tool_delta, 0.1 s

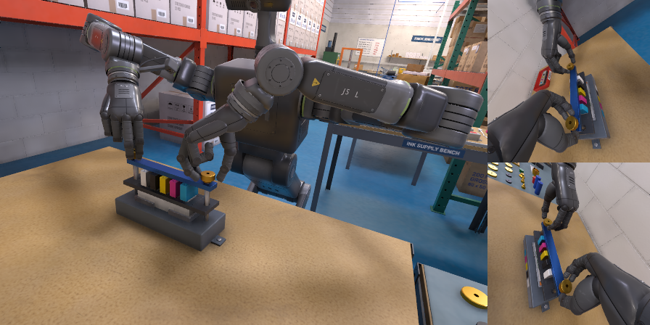R -214 216 550, 0 100 1, 33 1 -94, 29, tips 14 24 124, 23 68 125, 6 68 125, -10 41 59, -22 40 54. L -47 217 465, 1 100 0, 99 -1 -11, 29, tips 15 -24 124, 24 -68 125, 6 -67 125, -10 -42 57, -22 -41 52. Base. Camera 1161, 3 38 93, 100 -9 0

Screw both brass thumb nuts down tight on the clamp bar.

R499500501499500453501t500500500i501501500m500500500r500499505l501500503 L500500500501501453499t500499500i500500500m500498500r500500503l501502504 B500500500
